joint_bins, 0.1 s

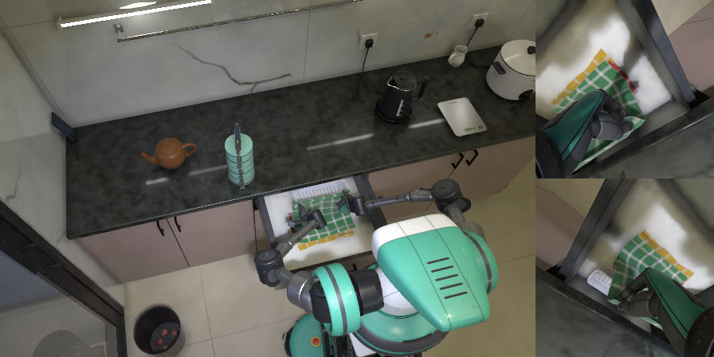R joints 73 24 -116 84 34 -51 -87, 548 -89 867, 94 0 -35, -35 0 -94, 0, tips 14 40 126, 25 47 124, 6 50 125, -10 43 56, -22 42 51. L joints 48 29 -85 82 20 -55 -106, 548 112 843, 94 0 -33, 33 0 94, 0, tips 19 -41 125, 21 -53 126, 6 -45 125, -10 -43 56, -22 -42 51. Torso joints 391. Base. Camera -264 460 2518, 50 -12 -85, -25 -97 -1

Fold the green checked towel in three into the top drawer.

126 123 128 117 135 133 121 0 128 128 128 128 128 128 128 128 128 128 128 128 128 128 128 129 123 128 117 134 132 122 0 128 128 128 128 128 128 128 128 128 128 128 128 128 128 128 128 128 128 128
